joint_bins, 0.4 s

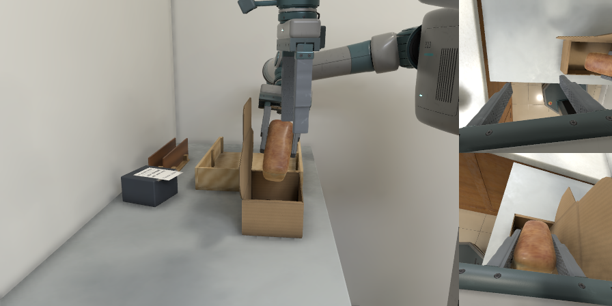R joints 77 29 -80 121 68 -61 11, 539 71 179, 21 61 -76, 98 -18 12, 62. L joints 104 53 -87 110 -77 100 -122, 552 297 290, 0 0 -100, 0 -100 0, 100. Torso joints 776. Base. Camera 696 986 415, -4 -97 -26, -100 5 -1

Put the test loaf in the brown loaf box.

119 123 123 122 116 133 127 120 128 128 128 128 128 128 128 199 128 128 128 128
